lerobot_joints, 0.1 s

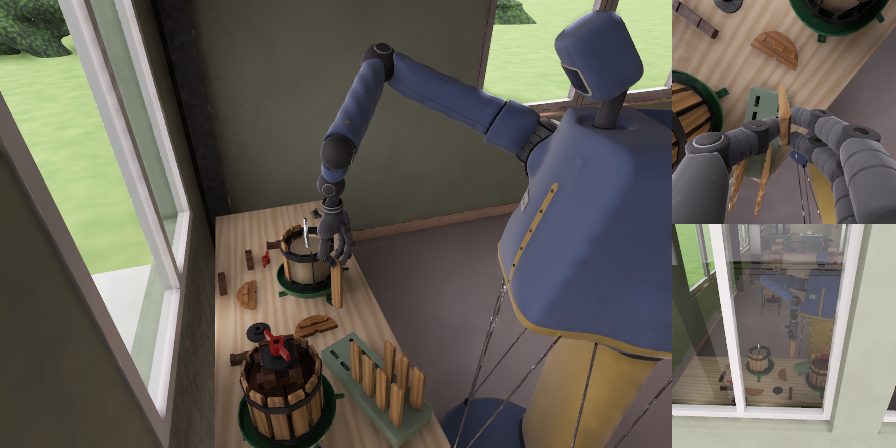R joints 113 23 -114 115 -69 14 -56, 661 -35 370, -1 -2 -100, -55 -83 2, 5, tips 0 -14 176, 15 14 178, -15 15 177. Torso joints 776. Base. Camera 471 882 1095, 17 -83 -54, -98 -18 -4
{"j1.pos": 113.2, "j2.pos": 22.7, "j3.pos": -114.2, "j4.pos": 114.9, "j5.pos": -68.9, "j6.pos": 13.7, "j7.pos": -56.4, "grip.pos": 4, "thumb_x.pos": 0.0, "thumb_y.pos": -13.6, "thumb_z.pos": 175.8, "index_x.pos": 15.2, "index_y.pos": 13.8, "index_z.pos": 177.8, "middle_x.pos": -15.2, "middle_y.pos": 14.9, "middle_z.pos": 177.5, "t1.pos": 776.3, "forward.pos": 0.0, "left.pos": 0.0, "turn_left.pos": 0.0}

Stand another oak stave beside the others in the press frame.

{"j1.pos": 115.1, "j2.pos": 25.3, "j3.pos": -115.2, "j4.pos": 110.9, "j5.pos": -70.1, "j6.pos": 16.5, "j7.pos": -65.5, "grip.pos": 0, "thumb_x.pos": 0.0, "thumb_y.pos": 12.8, "thumb_z.pos": 161.3, "index_x.pos": 15.2, "index_y.pos": -8.0, "index_z.pos": 167.0, "middle_x.pos": -15.2, "middle_y.pos": -6.9, "middle_z.pos": 167.7, "t1.pos": 776.2, "forward.pos": 0.0, "left.pos": 0.0, "turn_left.pos": 0.0}
